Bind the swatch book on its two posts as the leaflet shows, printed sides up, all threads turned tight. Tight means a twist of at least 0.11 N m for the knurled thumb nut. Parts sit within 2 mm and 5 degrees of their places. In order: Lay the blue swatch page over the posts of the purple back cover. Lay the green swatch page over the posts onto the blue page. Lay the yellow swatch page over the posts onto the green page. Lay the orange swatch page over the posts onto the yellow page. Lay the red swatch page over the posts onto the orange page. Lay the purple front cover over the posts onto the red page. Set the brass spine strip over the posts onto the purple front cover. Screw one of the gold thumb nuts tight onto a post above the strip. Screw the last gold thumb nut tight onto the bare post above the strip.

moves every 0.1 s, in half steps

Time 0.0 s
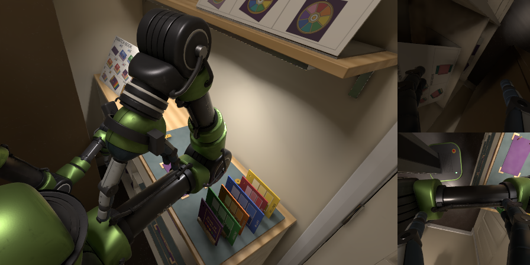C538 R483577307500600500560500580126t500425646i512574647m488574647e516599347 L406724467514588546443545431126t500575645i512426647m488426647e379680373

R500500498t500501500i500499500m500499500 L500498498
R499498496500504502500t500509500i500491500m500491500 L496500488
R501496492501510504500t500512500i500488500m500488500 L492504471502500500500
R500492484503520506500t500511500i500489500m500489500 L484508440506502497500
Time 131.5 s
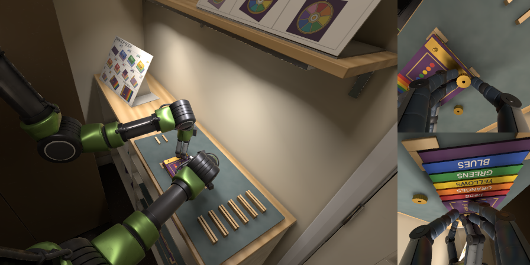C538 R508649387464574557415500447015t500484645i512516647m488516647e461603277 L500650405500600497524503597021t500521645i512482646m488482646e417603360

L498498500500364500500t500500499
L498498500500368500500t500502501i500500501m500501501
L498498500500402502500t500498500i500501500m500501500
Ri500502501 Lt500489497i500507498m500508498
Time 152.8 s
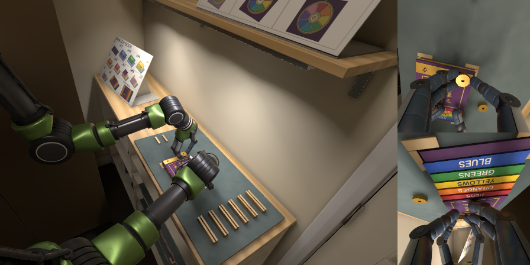C538 R508649387464574557415500447015t500484645i512516646m488516647e461603277 L501650405499600499576501565019t500519644i512483646m488483646e409605359

L498500500498378500500
L498498500500366500500
L498498500502364500500
L500498498502364500500i500498500m500498500
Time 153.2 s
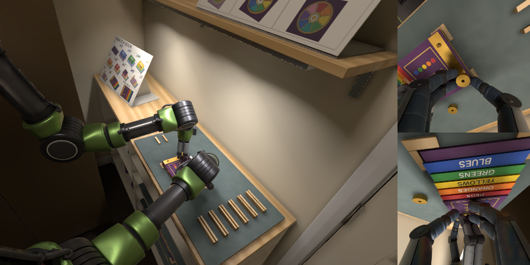C538 R508649387464574557415500447016t500484645i512516647m488516647e461603277 L500650406501600498500502600022t500520644i512481646m488482646e417603360

L500498498500364500500
L500498498500372502500t500499501i500502500m500502500
L498496500498410502500t500499500m500502500
L498498500498462502500t500491497i500508498m500508498
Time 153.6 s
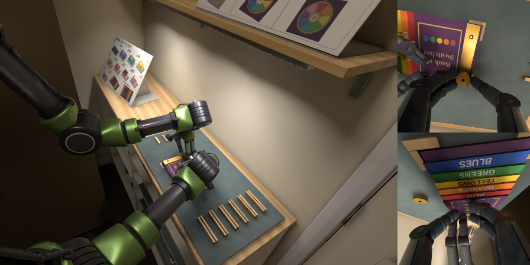C538 R508649387464574557415500447016t500484645i512516647m488516647e461603277 L500650406502600499439502580021t500520645i512482646m488482646e428599364

L498498498498532502500t500482493i500514495m500514495
L500500498500586500500t500488496i500511497m500510497
L500498498502622500500t500492498i500508498m500506499
L500498498502634500500t500492497i500508497
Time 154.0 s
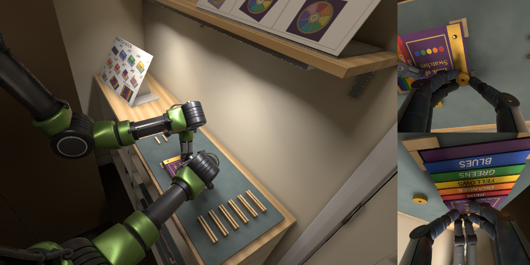C538 R508649387464574557415500447016t500484645i512516647m488516647e461603277 L501650406501600498481503598016t500517644i512484646m488485646e423601362

L498498498502636500500t500491497m500506498
L498500498502636500500t500491497i500508497
L498498498502636498500t500493497i500506498m500505498
L498498500502630498500t500495498i500504499m500503499
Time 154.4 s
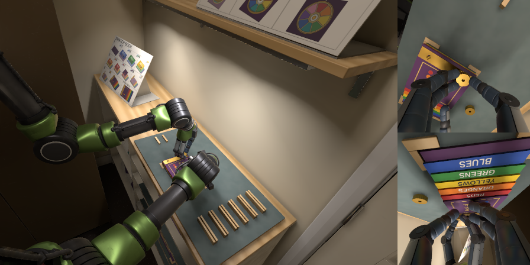C538 R508649387464574557415500447016t500484645i512516647m488516647e461603277 L501650405498600498559503581016t500518644i512484646m488485646e413604360

L498498500502592498500t500498500i500501500m500501500
L500498500502548498500t500501500i500499500m500499500
Lt500502500i500498500m500498500
Lt500502500i500498500m500497500
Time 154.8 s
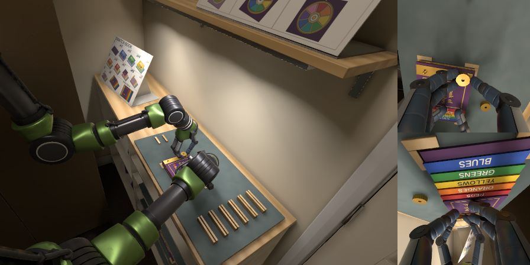C538 R508649387464574557415500447016t500484645i512516647m488516647e461603277 L501649405499600499580502560019t500519645i512483646m488484646e410605360

Lm500498500
hold
Li500498500m500498500
L498498500500494498500t500501500m500498500
L498500500500456500500i500498500m500497500
L498500498500412500500t500502500i500498500
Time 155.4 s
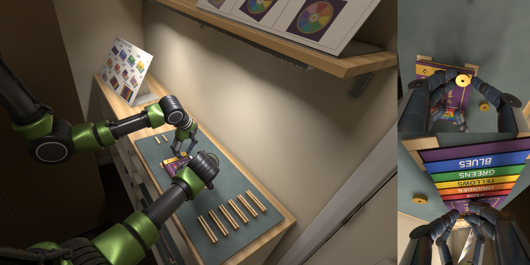C538 R508649387464574557415500447016t500484645i512516647m488516647e461603277 L500650406499600499576502565024t500521645i512480646m488480646e409605360

L500500498500378500500t500502501
L500498500500366500500
L500496502500364500500
L500496500500364500500
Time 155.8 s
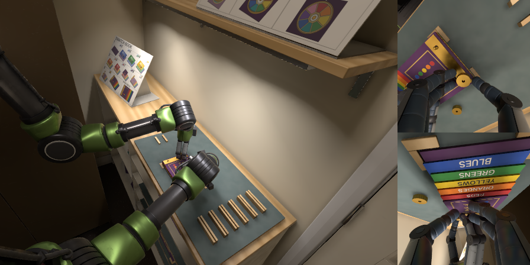C538 R508649387464574557415500447016t500484645i512516647m488516647e461603277 L500650405500600497520502598027t500523645i512479646m488479646e417603360

L498498500500364502500
L498498498500372502500t500496500i500504500m500503500
L498498500500410502500t500495500m500504500
L498496498500462502500t500495500i500504500
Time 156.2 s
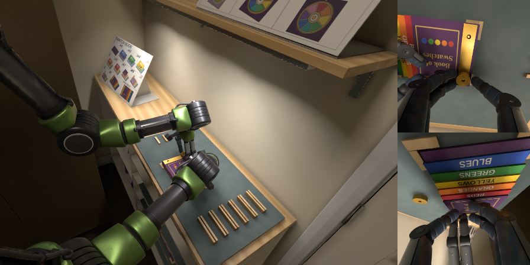C538 R508649387464574557415500447016t500484645i512516647m488516647e461603277 L500650406503600499439502580023t500520646i512481646m488481646e428599364

L500498498500528502500t500499499i500500501m500499500
Ri500503501 L500498498500578502500t500494498i500504499m500503499
L500500498500610500500t500488495i500509497m500507498
L500498500500622500500t500483493i500513495m500512496
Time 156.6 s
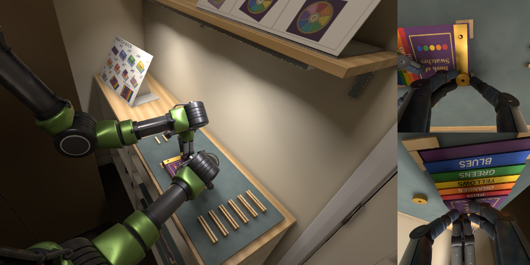C538 R508649387464574557415500447016t500484645i512516647m488516647e461603277 L500650406501600498459502591019t500518645i512483647m488482646e424601362

L500498500502624500500i500511496
L500498498502624500500t500485494
L500498498502624498500t500487495m500509497
L500498498502616498500t500490496i500507497m500506498
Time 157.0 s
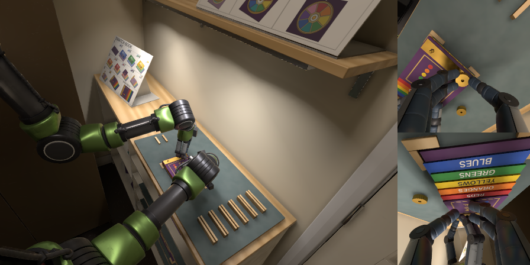C538 R508649387464574557415500447016t500484645i512516646m488516647e461603277 L501650406499600498541502591015t500516644i512484646m488484645e414604360

L500496498501582496500t500497499i500502499m500502499
Lt500501500i500499500m500499500
Ri500503502 L498498498500514498500t500502500i500498500m500498500
Lt500502500i500498500m500497500
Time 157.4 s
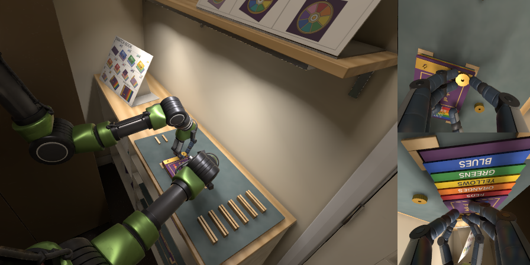C538 R508649387464574557415500447016t500484645i512516646m488516647e461603277 L501649405500600499570501571018t500518644i512482646m488483645e410605359

Lm500498500
Lt500501500
hold
L500498500500492500500
L500498500500458500500t500501500i500499500
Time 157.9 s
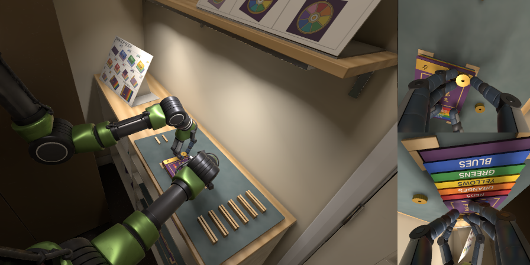C538 R508649387464574557415500447016t500484645i512516647m488516647e461603277 L501650405500600499570501571022t500520645i512481646m488481646e410605359

L500498498498418500500t500502500i500498500m500499500
L500498498500390500500t500502501m500498501
L500498500500380500500
L498498500500378500500
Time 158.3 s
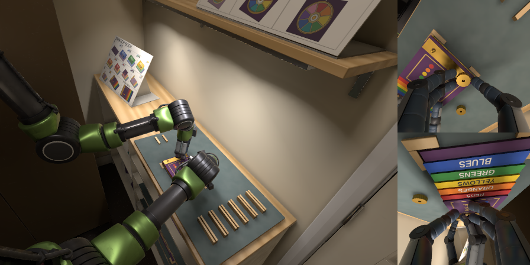C538 R508649387464574557415500447015t500484645i512516647m488516647e461603277 L500650405500600498530502595025t500522645i512479646m488480646e416604360

L498498500500376500500t500501500
L498498498500376502500
Ri500503501 L500498498500384502500
L500498498500420502500
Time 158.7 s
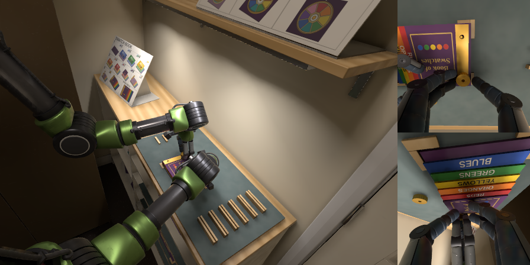C538 R508649387464574557415500447016t500484645i512516647m488516647e461603277 L500650405502600499450502586027t500523645i512479646m488479646e426599363

L500498500500458502500
hold
Lt500496500i500503500m500504500
L498498498i500504500m500505500
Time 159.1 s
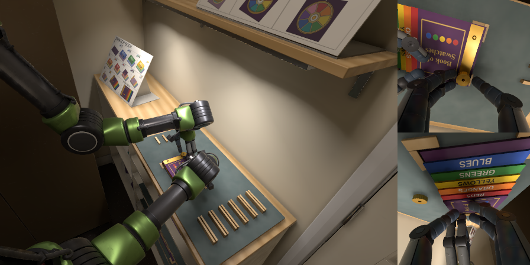C538 R508649387464574557415500447016t500484645i512516647m488516647e461603277 L500650406502600499434502575026t500522645i512479646m488480646e429598364

Lt500496500
Lt500496500i500504500m500504500
Lt500499500i500499500m500501500
Lt500490496i500506498m500507497
Lt500481491i500514495m500514494
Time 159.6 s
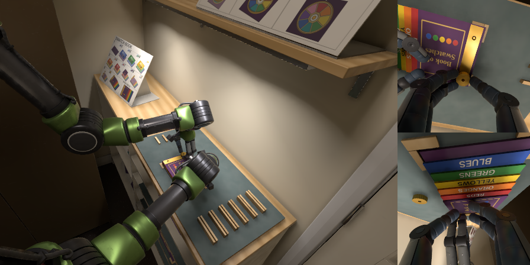C538 R508649387464574557415500447016t500484645i512516646m488516647e461603277 L500649406501600499435502576017t500518645i512483646m488485646e429598364

Lt500477488i500518493m500518492
L500498498500504498500t500479490i500516494
L500498498500520498500t500479490i500517493
L500498498500540500500t500478490m500518493
L500498498500554500500
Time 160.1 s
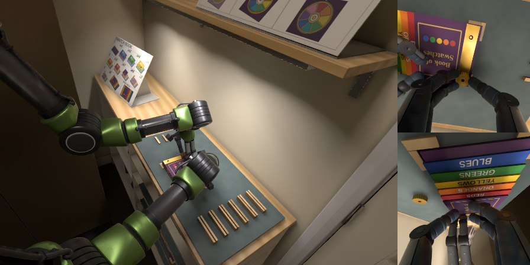C538 R508649387464574557415500447016t500484645i512516646m488516647e461603277 L500650406502600499442502582014t500516644i512484646m488486646e428599364

L500498498500560500500
L500498498502560500500
L500498498502560500500
L500498498502560500500
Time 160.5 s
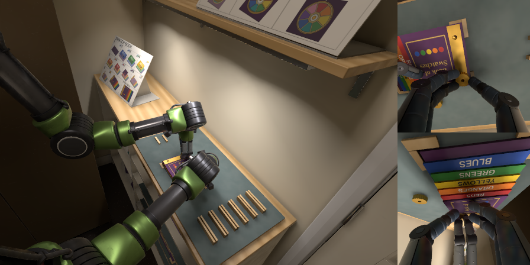C538 R508649387464574557415500447016t500484645i512516646m488516647e461603277 L500650406501600498471502596014t500516644i512484646m488486646e423601362

L500498498500560500500
L500498498502560500500t500479490m500517493
L500498498502560498500
L500498498502560498500
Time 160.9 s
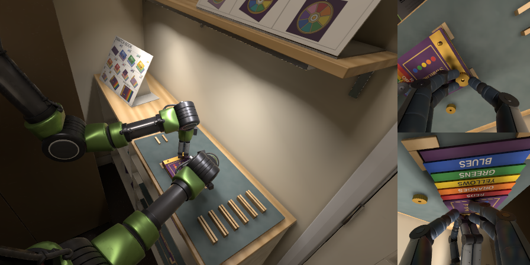C538 R508649387464574557415500447016t500484645i512516646m488516647e461603277 L501650406500600498507502600014t500516644i512484646m488486646e417603360

L500498498500560498500
L500498498500560500500
L500498498500560500500
L500498498502560500500
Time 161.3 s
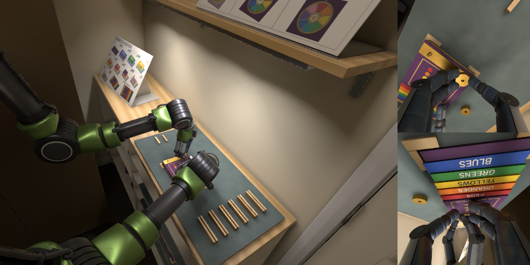C538 R508649387464574557415500447016t500484645i512516646m488516647e461603277 L501650405500600498542502591014t500516644i512484646m488486646e413604360

L498498498502560498500
L498498498502560498500
Ri500502502 L498498500500558498500
L500498500500540500500
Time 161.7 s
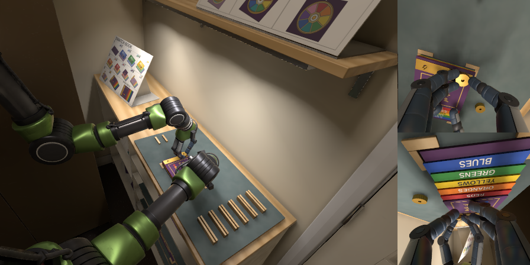C538 R508649387464574557415500447016t500484645i512516646m488516647e461603277 L501650405499600499574501567014t500516644i512485646m488486646e410605359

hold
Lt500480491m500516493
L496498501500502500500
Ri500503501
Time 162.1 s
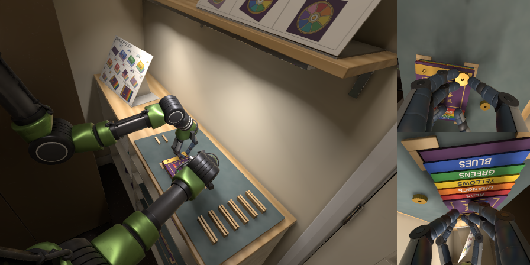C538 R508649387464574557415500447015t500484645i512516647m488516647e461603277 L501649405499600499580501560014t500515644i512484646m488487646e409605360

hold
Lt500486494i500514494m500512495
Lt500495498i500505498m500504498
Lt500501500i500499500m500499500
Lt500502500i500498500m500498500
L494500501500492500500t500503500i500497500m500497500
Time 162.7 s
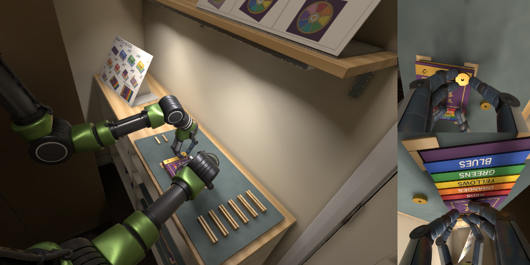C538 R508649387464574557415500447016t500484645i512516647m488516647e461603277 L501649405500600499581501559018t500518644i512482646m488485646e409605360

Ri500503501 L494500501500454500500i500498500
L496500501498410500500t500501500
L498500500498378500500
Ri500503501 L500498500500368500500
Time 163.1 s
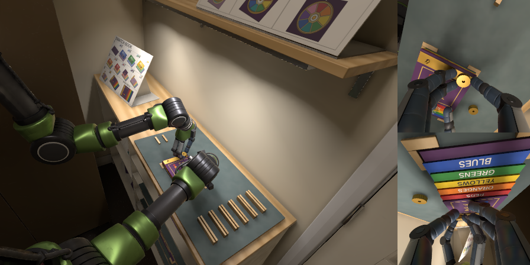C538 R508649387464574557415500447015t500484645i512516647m488516647e461603277 L500650405500600497549502587022t500520644i512480646m488482646e412605360

L500498500500366502500
L500498500500364502500
L498498500500364502500
L498498500500372502500t500499500
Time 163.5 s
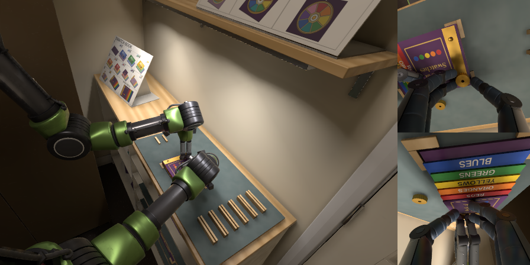C538 R508649387464574557415500447016t500484645i512516646m488516647e461603277 L500650406502600498469503595022t500520644i512480646m488482646e423601362

L498496498500410502500t500498500
Lm500501500
hold
hold
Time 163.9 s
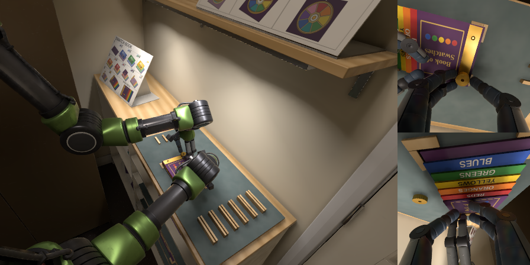C538 R508649387464574557415500447016t500484645i512516646m488516647e461603277 L500649406502600499435502576021t500519644i512480646m488482646e429598364

hold
L500500500500500500500t500499499
Lm500501499
L500500500498500498500
L500500498496500497500m500501499
L500500498496500497500t500504502i500504500m500503501
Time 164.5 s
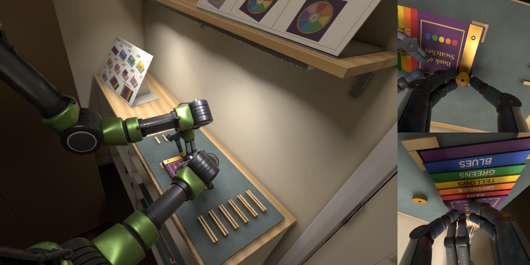C538 R508649387464574557415500447016t500484645i512516646m488516647e461603277 L500650406503600498435503576020t500518643i512480646m488483646e429598364

hold
Li500504500
Li500504500m500503500
Lt500491497i500506498m500507497
Lt500481492i500514494m500514494
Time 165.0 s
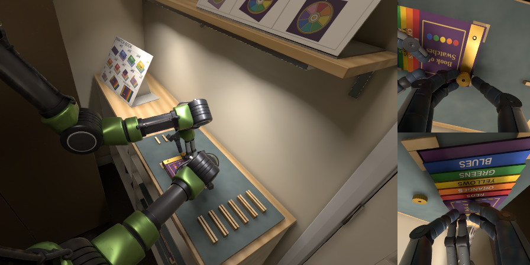C538 R508649387464574557415500447016t500484645i512516646m488516647e461603277 L500650405504600497435505576021t500522645i512483647m488485647e429598365

Lt500474487i500519491m500520490
L498498500t500477489
Ri500502502 L498498500500508500500i500519492
L498496500500524500500m500519492
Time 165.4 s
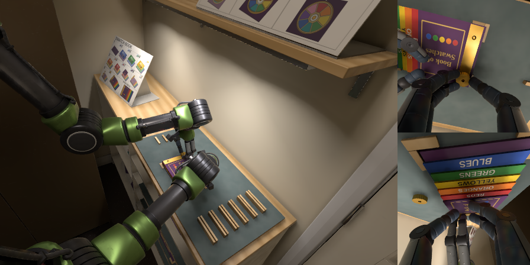C538 R508649387464574557415500447016t500484645i512516646m488516647e461603277 L500650406503600496436505577014t500517643i512485645m488487645e428598365

L498496500500536500500
L498498500502544500500
L498498498502546500500
L498498498502546500500
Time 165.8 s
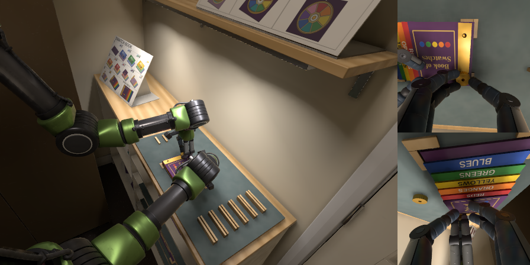C538 R508649387464574557415500447016t500484645i512516647m488516647e461603277 L501650406503600496456505590013t500517643i512484646m488488645e425600363

Ri500502501 L496498499500546500500i500521491
L496498499500548500500
L496498499500548500500
L496498499500548500500
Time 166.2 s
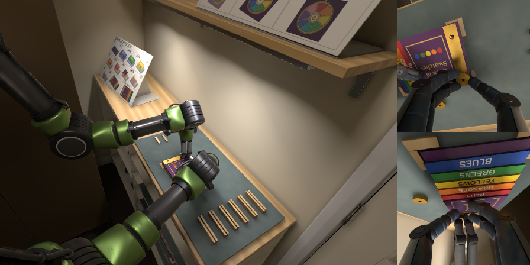C538 R508649387464574557415500447016t500484645i512516647m488516647e461603277 L501650406502600495478505598013t500517643i512484646m488489645e422601362

L496498501500538500500
L496498501502524500500
Ri500502500
hold
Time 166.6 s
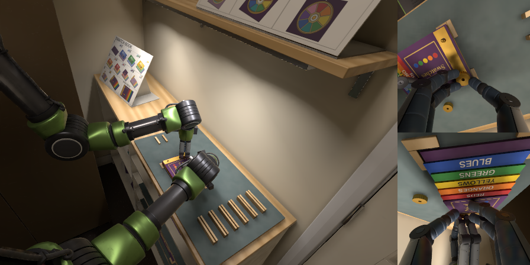C538 R508649387464574557415500447016t500484645i512516647m488516647e461603277 L501650406501600495498505600013t500517643i512484646m488489645e420602361

hold
L498498500500500500500
hold
hold
Lt500479491i500522490m500516493
L498498500500500500500
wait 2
Ri500502502
R497500496 Lt500485494i500516493m500511495
R501478492 Lt500496499i500505499m500503499
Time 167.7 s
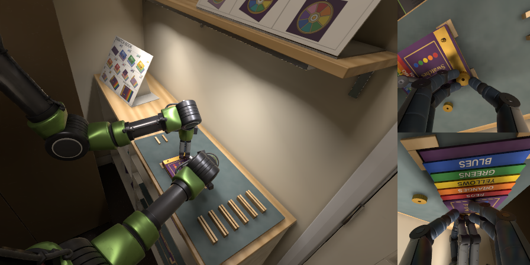C538 R508649387464574557415500447015t500484645i512516647m488516647e461603277 L501650406501600495498505600013t500517643i512484646m488489645e420602361

R506454481 Lt500501500i500499500m500499500
R519440459i500501500 Lt500502500i500498500m500498500
R532446433i500499499 L498500498t500503500i500497500m500497500
R543456412 Lt500504500i500496500m500495500
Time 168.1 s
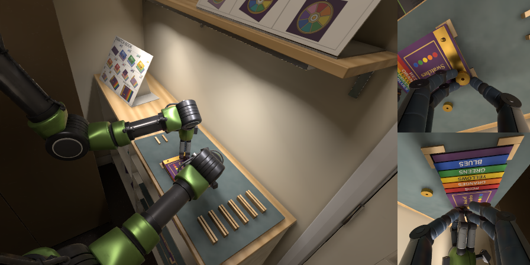C538 R511641381464574557415500447016t500484645i512517648m488516647e460604274 L501650406501600495498505600018t500519644i512481647m488486646e420602361

R550462401 Lt500510501i500491500m500486500
R551464397 Lt500507501i500493500m500484500
R551464398 Lt500505501m500489500
R551464398 Lt500502501m500496501
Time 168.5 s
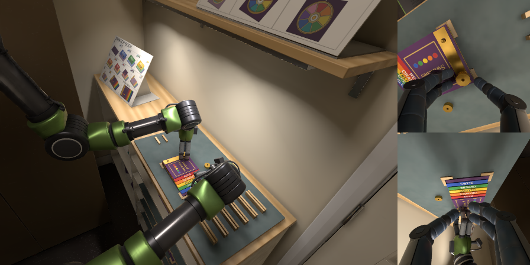C538 R520634364464574557415500447016t500484645i512516647m488516647e460605267 L501650406501600495498505600037t500527645i512473647m488472646e420602361

R551466398 Lm500501501
R553466398498498498500
R553466398
R551464398
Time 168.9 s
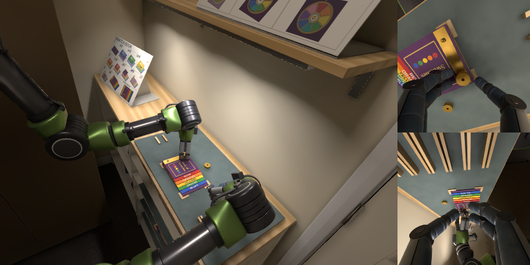C538 R530628346464574557416500446016t500484645i512516647m488516647e461606264 L501650406501600495498505600038t500528645i512473647m488473647e420602361

R551464398
R549466399
R548468405
R537474425 L496498499
